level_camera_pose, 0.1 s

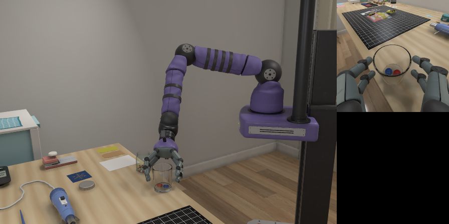R -34 496 1021, -11 53 -84, -99 0 13, 88, tips 18 -53 147, 18 51 147, -18 51 147, -18 -51 147. Camera 1297, -1 25 97, 100 3 0
R491624505489553416401500513088t500500500i500500500m500500500r500500500

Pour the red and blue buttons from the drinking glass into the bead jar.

R491624505489553416401500513083t500507500i500497500m500497500r500503500
